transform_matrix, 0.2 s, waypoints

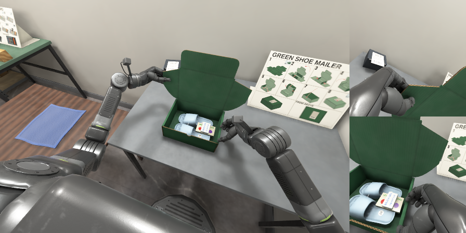R 437 -49 105, -3 50 -87, 100 -5 -6, 57, tips 15 11 124, 21 82 125, 4 83 125, -13 83 122, -27 85 109. L 583 254 209, 23 -94 -26, -97 -23 0, 0, tips 15 -36 124, 20 -50 125, 4 -51 126, -13 -50 122, -28 -52 109. Base. Head 20 51. Camera 74 28 625, 57 22 -79, 35 -94 -1
right matrix: 0.077 0.997 -0.029 0.437 0.865 -0.052 0.499 -0.049 0.496 -0.063 -0.866 0.105; gripper: 0.057; thumb: 0.015 0.011 0.124; index: 0.021 0.082 0.125; middle: 0.004 0.083 0.125; ring: -0.013 0.083 0.122; little: -0.027 0.085 0.109
left matrix: 0.061 -0.972 0.226 0.583 -0.255 -0.234 -0.938 0.254 0.965 0.000 -0.262 0.209; gripper: 0.000; thumb: 0.015 -0.036 0.124; index: 0.020 -0.050 0.125; middle: 0.004 -0.051 0.126; ring: -0.013 -0.050 0.122; little: -0.028 -0.052 0.109
base: 0.000 0.000 0.000
head: 0.358 0.888

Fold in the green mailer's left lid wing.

right matrix: 0.073 0.997 -0.025 0.436 0.863 -0.051 0.502 -0.051 0.499 -0.058 -0.864 0.088; thumb: 0.014 0.011 0.124; index: 0.020 0.083 0.126; middle: 0.004 0.082 0.125; ring: -0.013 0.083 0.121
left matrix: 0.063 -0.972 0.227 0.582 -0.254 -0.236 -0.938 0.254 0.965 0.002 -0.261 0.210; thumb: 0.016 -0.043 0.122; index: 0.020 -0.047 0.123; middle: 0.004 -0.051 0.125; ring: -0.012 -0.048 0.120
head: 0.360 0.886
